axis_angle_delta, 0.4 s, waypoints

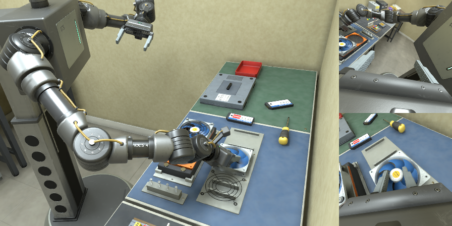R 714 -301 35, 64 50 -59, 62 -79 0, 38. L 349 70 336, -28 -88 -38, -95 20 24, 110. Base. Camera 553 -1069 717, -5 84 -54, 100 2 -7

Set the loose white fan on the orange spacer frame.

right position: -2.8 0.1 6.4; rotation: 0.99 -0.16 0.01 0.1; gripper: 2.9
left position: 0.0 0.0 0.0
